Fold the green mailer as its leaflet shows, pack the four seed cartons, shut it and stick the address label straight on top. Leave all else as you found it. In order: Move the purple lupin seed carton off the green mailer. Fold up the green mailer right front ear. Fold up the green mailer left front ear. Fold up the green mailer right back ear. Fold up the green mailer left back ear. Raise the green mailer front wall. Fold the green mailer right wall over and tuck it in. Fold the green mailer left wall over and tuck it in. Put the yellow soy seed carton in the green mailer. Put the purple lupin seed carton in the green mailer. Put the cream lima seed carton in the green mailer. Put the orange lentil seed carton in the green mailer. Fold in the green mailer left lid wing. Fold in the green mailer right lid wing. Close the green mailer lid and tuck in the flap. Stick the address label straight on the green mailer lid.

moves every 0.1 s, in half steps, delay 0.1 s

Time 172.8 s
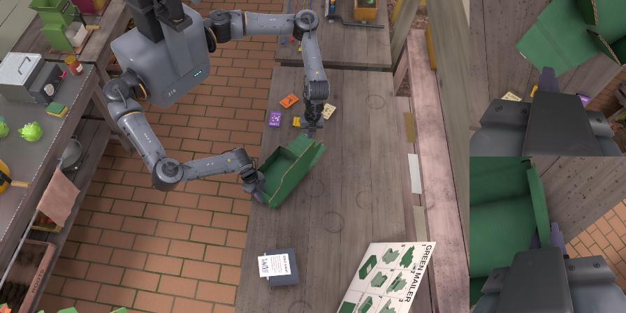C558 R496851412533590471434500425014e416756394 L552831480501600500400501498000e546736548

L532512532500466500500
L530512531500464500500
L529512532500464500500
L528512529500466500500
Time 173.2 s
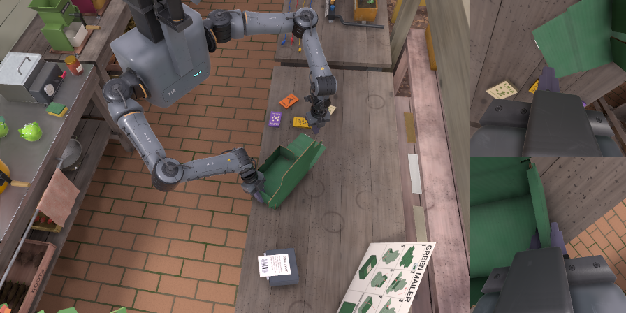C558 R496851412533590471434500425014e416756394 L559833487500600500404500471000e546737553

L523520526500466500500e499502512
L515526517500466500500
L508532510500466500500
L502536504500470500500
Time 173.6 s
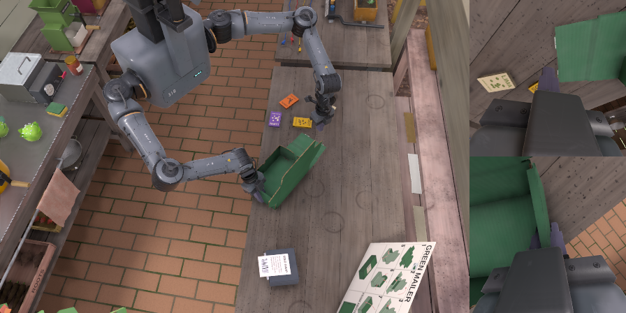C558 R496851412533590471434500425014e416757394 L565837492500600500415500447000e545738556

L499530502500478500500
L499520502500486500500
L500510500500492500500
hold
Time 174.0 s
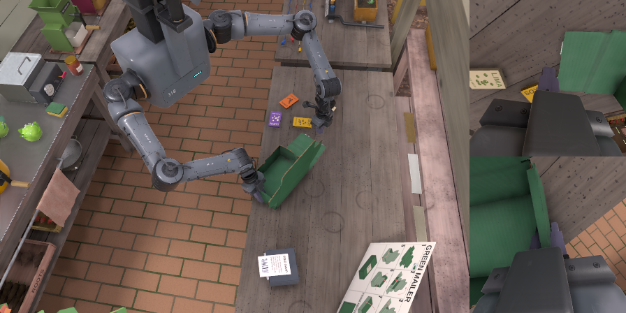C558 R496851412533590471434500425014e416756394 L565844493500600500426500432000e545742555

hold
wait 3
L498500503
hold
hold
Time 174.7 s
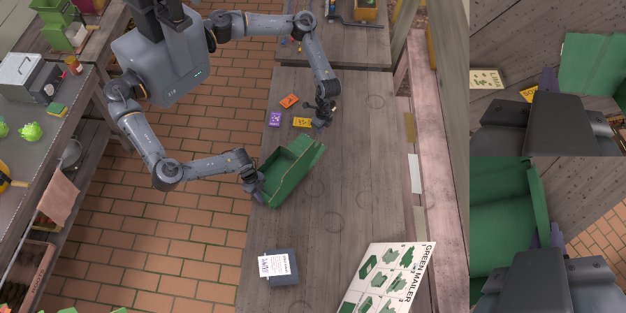C558 R496851412533590471434500425014e416756394 L565844493500600500427500432000e545742555

hold
L497520498
L495540497500502500500
L495546497
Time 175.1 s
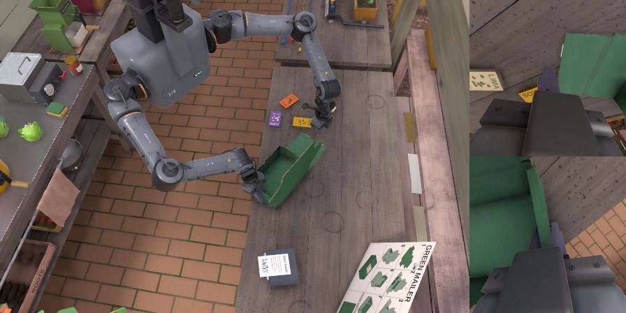C558 R496851412533590471434500425014e416756394 L565848492500600500427500432000e545744553

L496540495
L493528493
L490514493
L488504489
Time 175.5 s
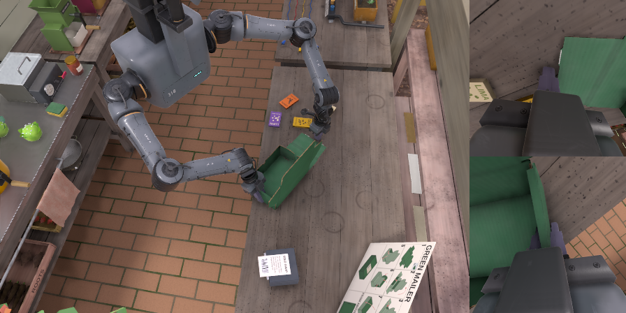C558 R496851412533590471434500425014e416756394 L564854491500600500427500432000e544747551

L486502488497500501500
L488502489496500499500
L490502493495500497500
L490500493488500489500
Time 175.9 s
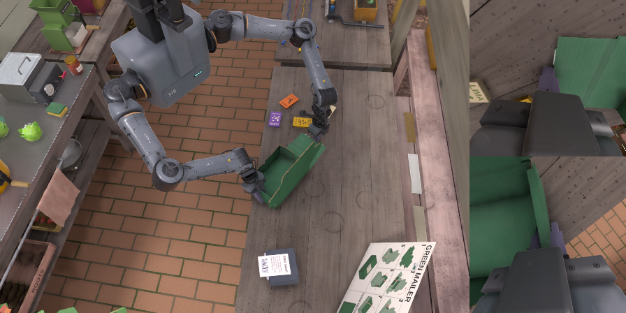C558 R496851412532590471434500425014e416756394 L563854489501600499427500432000e544748551

L490500493481500485500
L491498492477498481500e496492555
L491498492472498478500
L491496492472498478500
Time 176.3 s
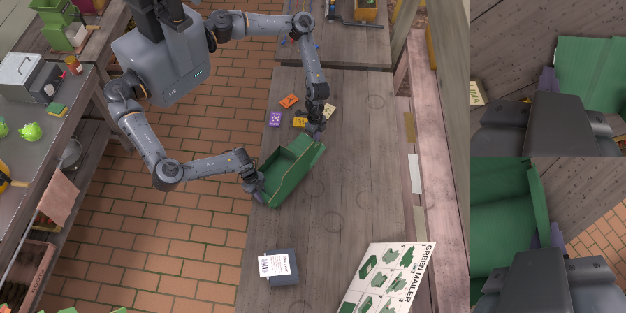C558 R496851412533590471434500425014e416757394 L563854489516598486428501431000e544747560

L490494493473496479500
L490484493478494482500
L487474494485492487500
L486460488492494494500
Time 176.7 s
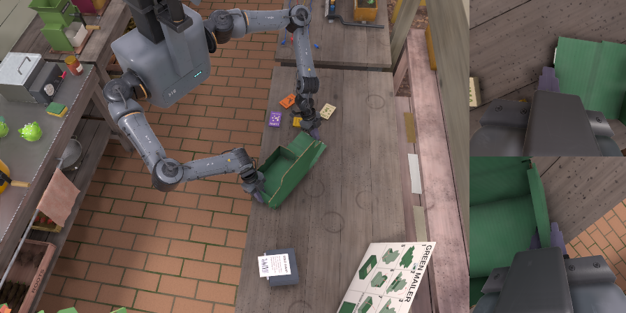C558 R496851412533590471435500424014e416757394 L562851489532590471432501427000e541747572

L483450486496496499500
L481442482
L479440478
L475442473
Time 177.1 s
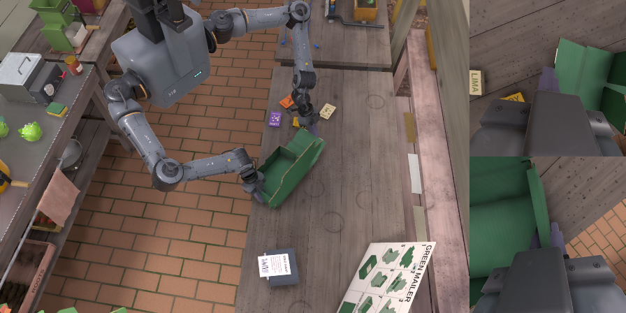C558 R496851412533590471434500425014e416757394 L560839486535589470434500425000e540744575

L472446471e509480477
L467450467
L465452463
L462458459
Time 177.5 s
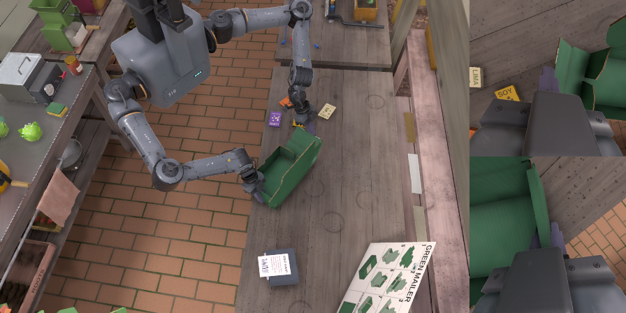C558 R496851412533590471434500425014e416757394 L553826478535589470434500425000e543740569

L461464458
L458470456
L456476455
L461484458499500502500
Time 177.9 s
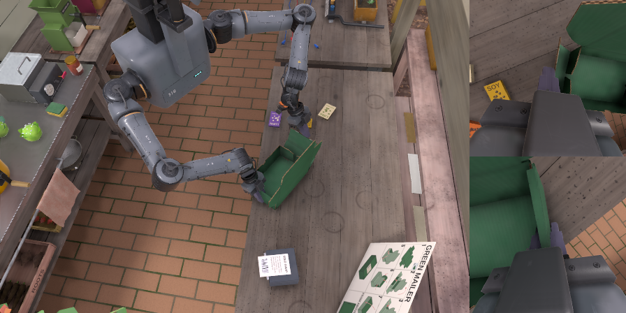C558 R496851412533590471434500425014e416757394 L546820470534589470434500425000e545739561

L468496466499500502540
L481510482498500503540
L495522497497500505540
L506530509494500505540e497508529
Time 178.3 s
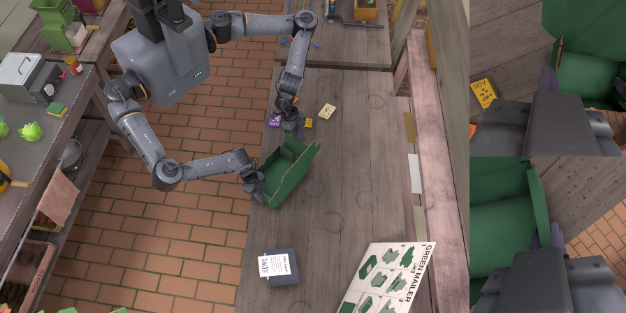C558 R496851412533590471434500425014e416757394 L540820464533589468434498425002e545740552

L509536511493500507540e495508535
R498512499 L508542513493500507540
L506534512493500507526
L501532503492502509500
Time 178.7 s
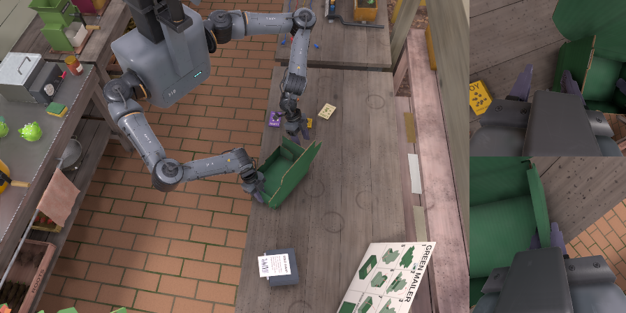C558 R496851412533590471434500425014e416757394 L542827466529589464435490425060e545742559

L490528490489502509500
L475522476486500513500
L466516464485500514500
L459514457488500514500
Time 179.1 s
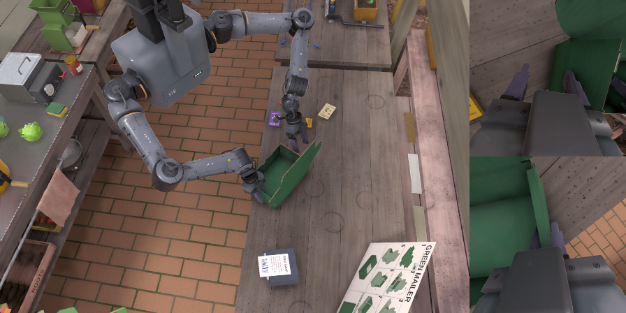C558 R496851412533590471434500425014e416757394 L540832463521587456436479426062e543745563

L453512452489502512500
L459510457e502512465
L470510469500500500500e504506459
L481514482507500493500
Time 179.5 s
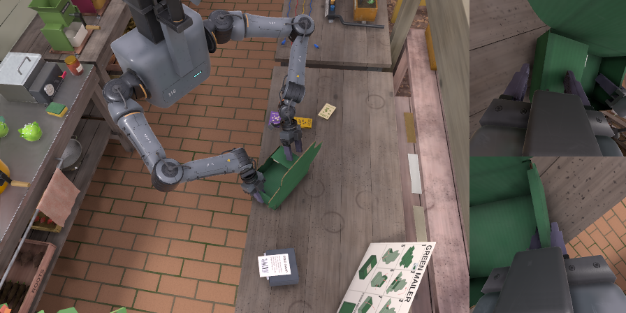C558 R496851412533590471434500425014e416757394 L532834454516586451437471428064e543749558

L490518493515500486500
L499520502521500480500
L504524505522500479500
R500510500 L511530512522500479500
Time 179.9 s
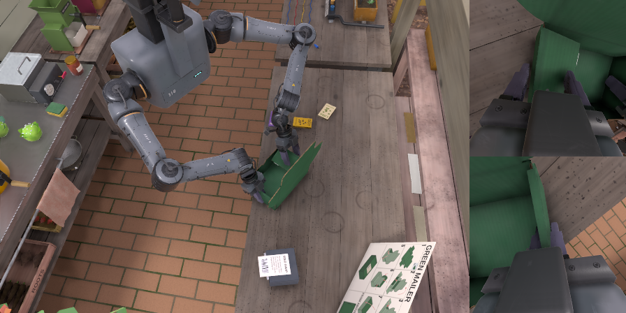C558 R496851412533590471434500425014e416757394 L531839453527589463434489426065e543751543

R500508500 L514532519522498479500
R499506502 L515534520520498482500
L513534516517500485460
R501506503 L510530514514500490460
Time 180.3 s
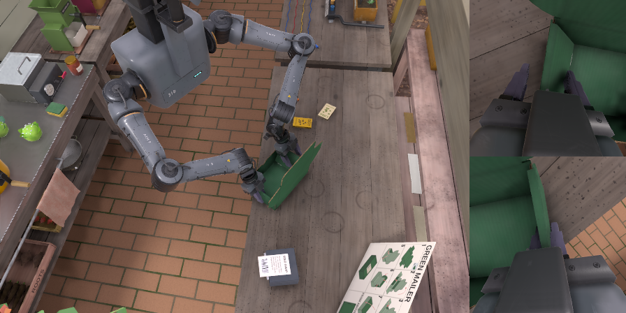C558 R496851412533590471434500425014e416757394 L534845456538589474434507425065e542753535

L504524508510500492460e494506474
L503518507506500495500
L501512503504500498460
R500506500 L506510509504500498462
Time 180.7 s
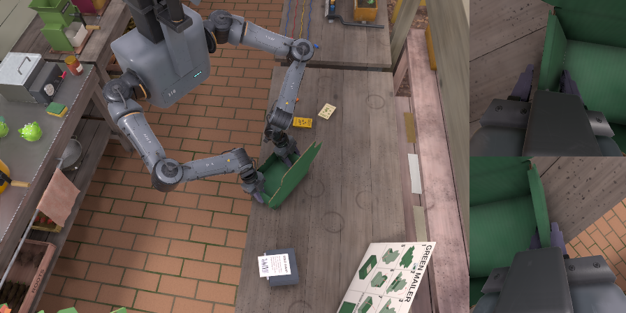C558 R496851412533590471434500425014e416757394 L534849456542588479434513426043e540755530

hold
R498506499 L508510510504498498500
L503512507504498498500
L498510503500500500500
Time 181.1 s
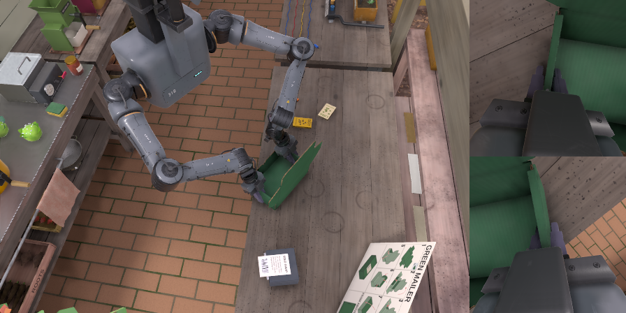C558 R496851412533590470434500425014e416756394 L535849457541588478434512426018e541755531

L499510502498500503500
L497510501493498507493
L497508501490498508500
L497508501491500506500
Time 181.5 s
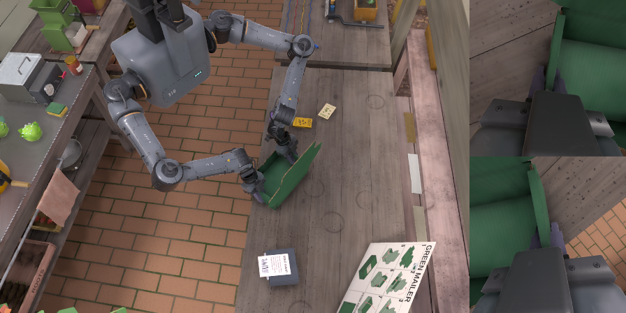C558 R496851412533590471434500425014e416757394 L534849457537589473434505425015e542755535

L499508502494500505500
hold
hold
hold
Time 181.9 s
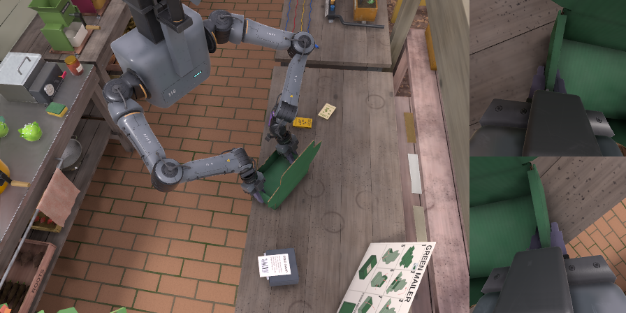C558 R496851412533590471434500425014e416757394 L534849456534589470434500425014e542755539

L499506502500500500507
L499508502
L499512502
L499516502
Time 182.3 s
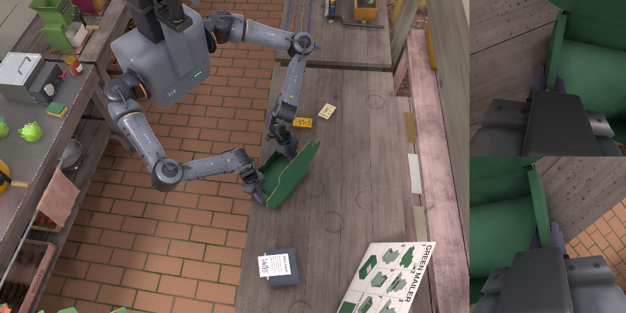C558 R496851412533590470434500425014e416756394 L534850456534589470434500425014e542755539

L499520502
L499524502
L499530502
L499532502
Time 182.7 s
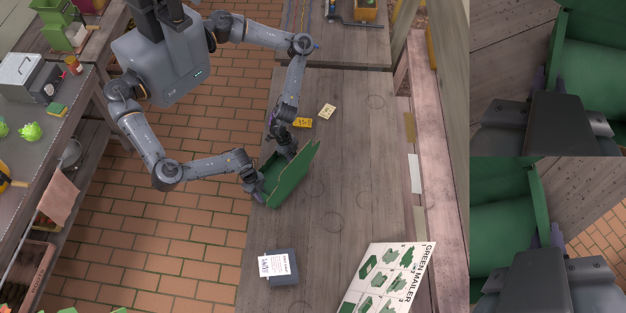C558 R496851412533590470434500425014e416756394 L534851457533590471434500425014e542755539

L500534500
L500534500
L500532500e498508499
L500528500
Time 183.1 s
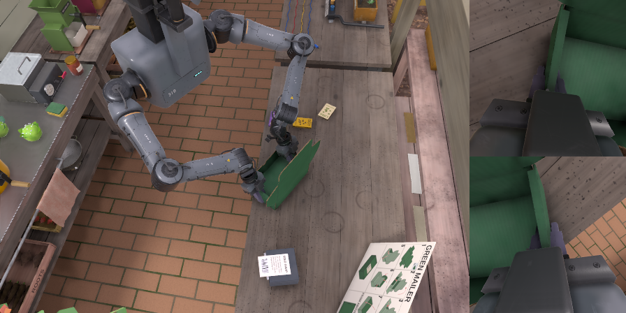C558 R496851412533590470434500425014e416756394 L534851457533590472434500425014e541756538

L500520500
L500516500
L501512498
L501510498
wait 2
R499506502498500499512 L501508498496502495512
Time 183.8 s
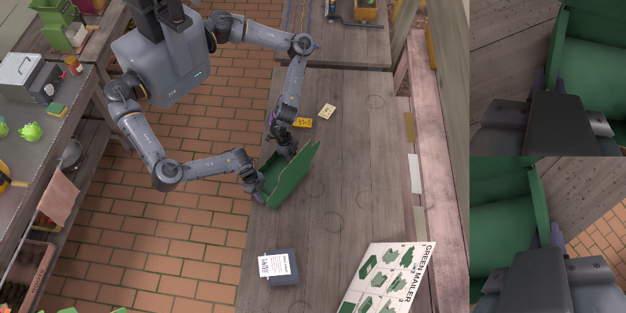C558 R496851412533590470434500425014e416757394 L534851457533590472434500425014e542755538

R499504502 L501504498
R499500502 L501502498
R497496501 L500496500495500497500
R499486502 L500484500
R500470500 L498468499
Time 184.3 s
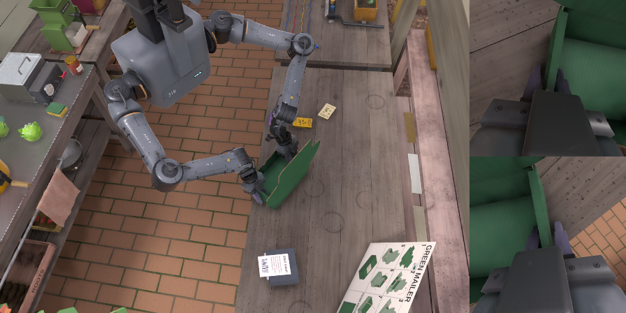C558 R495851412533590470434499425026e416756394 L534851457533590471434500425026e542755538

R503448499e500472490 L499446497
R501434498e501462488 L501434498498502499500
R498432496500494500500e493460485 L503432502501506498500
R493440493501486503500 L505442511503514499540
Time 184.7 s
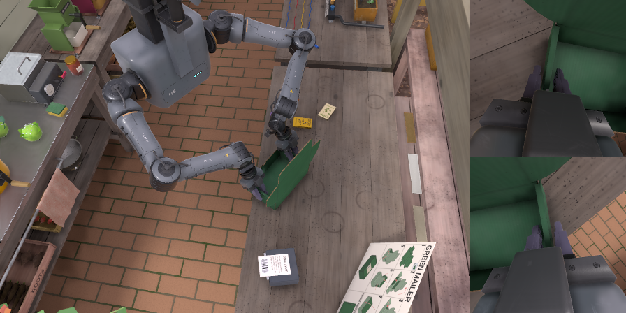C558 R495840412534589470434500425026e415751392 L534840457534589469434500425026e543750540

R485456487499472504500 L508462520504530498540
R478472482500458507500 L513482534507544497540
R472486478500448507500 L514496539507552497540e501474576
R471492475500442507500 L518502541508556496540
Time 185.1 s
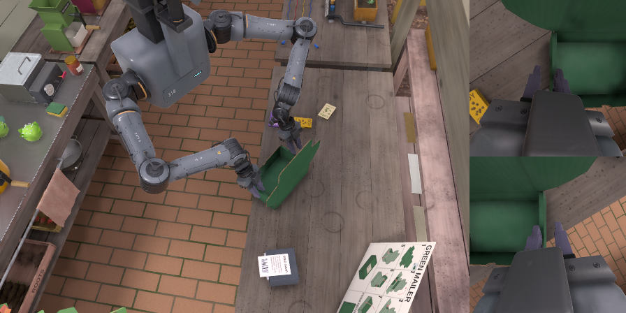C558 R492830409536590477452497413026e408744386 L536831461528590466419503441026e545744550

R471494472500440510500 L516504543508558496533
R469494474500440510500e454474482 L518504544508560496500
R469494474499440509500e463470487 L518504544508560496500
R469492474499440509500 L518504544508560496500
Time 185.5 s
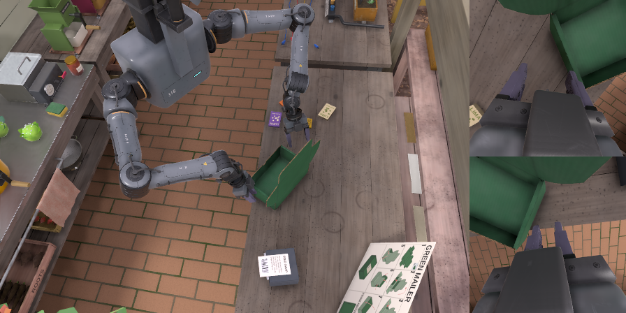C558 R485828404537593494495496400026e395738381 L540831471515591462402508482071e543740566

R469492474500442510500 L518504544508560496500
R469492471500442510500 L519504543508560496500
R471494472499440509500 L519504543508558496500
R469492474500442507500 L516504543509558494500
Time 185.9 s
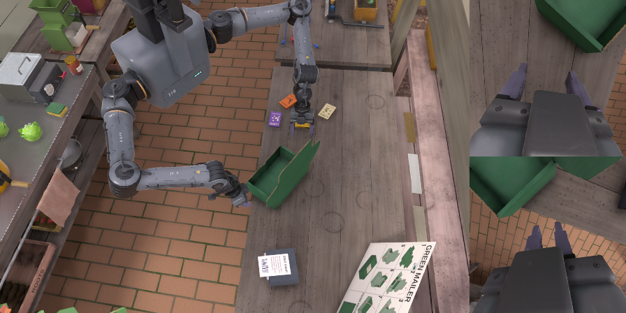C558 R478826398529595509540497408026e390733379 L544832481500593464405511528071e541738574

R473494479500450507500e509474501 L517504546511560495500e501484503
R479494481498460506500 L518504544509560497500
R489496488499474504500 L519504543508560496500
R493500495501488503500 L516504543508560496500
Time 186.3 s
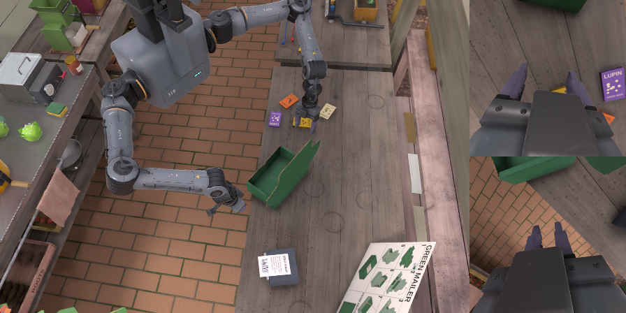C558 R473824393519596518571499430026e391728379 L548833490489595472427511568071e541735576

L516504543508558496500
L519504543509558494500
L518504544509560494500
L516504543509560497500
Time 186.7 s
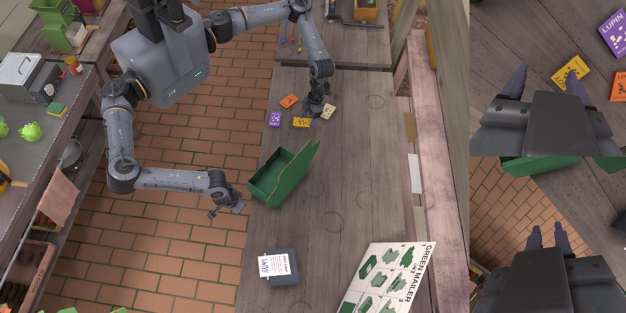C558 R472824392517597519575500434026e392728379 L551833500482597485465508593071e542734574

L518504541509556497500e506490480
L515502537508552496500e506488485
L511502530505540496500e503490492
L508502520504526498500
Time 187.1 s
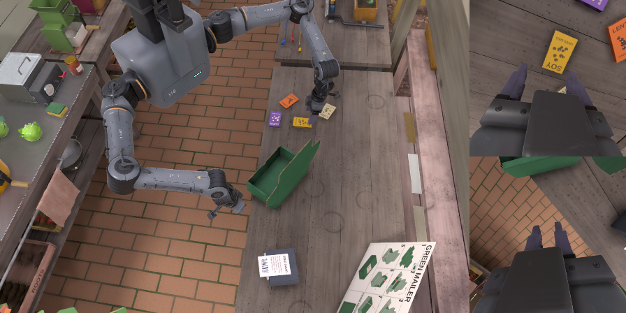C558 R472824392517597519575500434026e392728379 L555834509482598499508502600071e543732570

hold
hold
L500502500500500500500
hold
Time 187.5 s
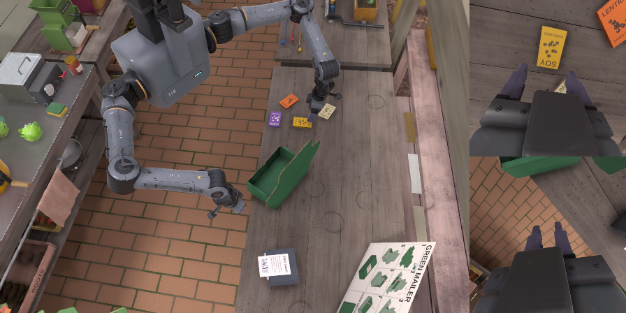C558 R472824392517597519575500434026e392728379 L556834512483598503519500598071e543731569

L500500500
hold
hold
L501500498
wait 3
L492512502
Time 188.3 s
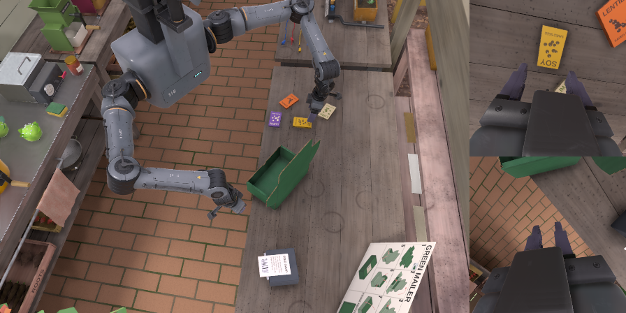C558 R472824392517597519575500434026e392728379 L556834512483598503519500598071e543731569

L485526504
R500500500 L475542507501502498500
L472550509
L475550507
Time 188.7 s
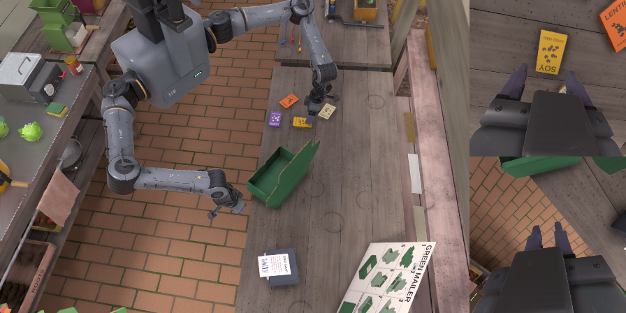C558 R472824392517597519575500434026e392728379 L553840513483598504520500598071e543734569

L481546506
L491538503
L496528502
L500520500
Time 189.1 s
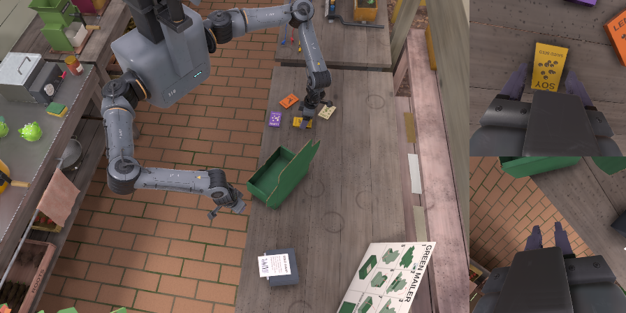C558 R472824392517597519575500434026e392728379 L549850514483599504520500598071e543738568

L500512500
L500506500
hold
hold
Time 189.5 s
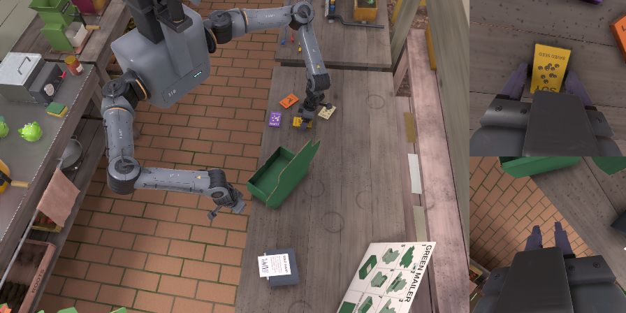C558 R472824392517597519575500434026e392728379 L549853514483599504520500598071e543739567

L500500500500500500497
hold
hold
hold
L500500500500500500497
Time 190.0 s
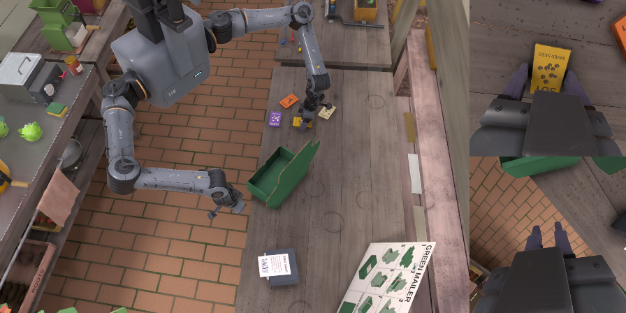C558 R472824392517597519575500434026e392728379 L549853514483599504520500598068e543739567

hold
L500498500500500500497
hold
L500500500500500500497
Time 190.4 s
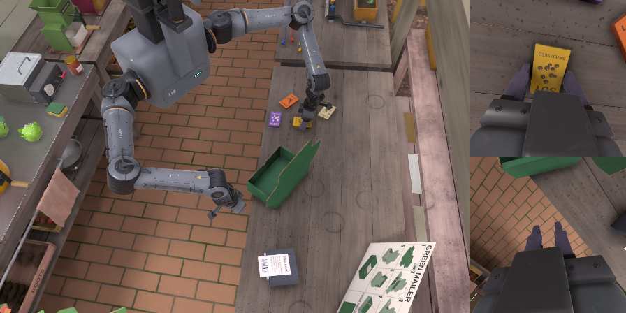C558 R472824392517597519575500434026e392728379 L549853514483599504520500598062e543739567

hold
L500500500500500500497
L500500500
L500500500500500500497
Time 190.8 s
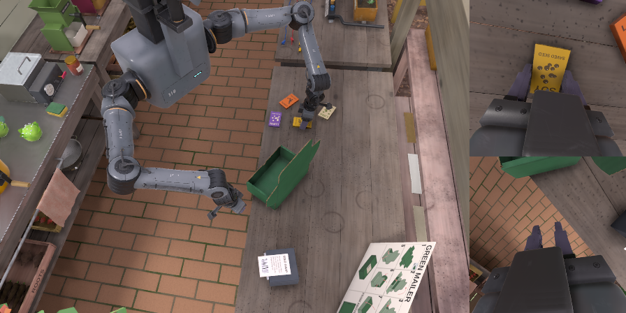C558 R472824392517597519575500434026e392728379 L549853514483599504520500598056e543739567

hold
L500500500500500500497
hold
L500498500500500500497
L500486500500500500497
L500470500
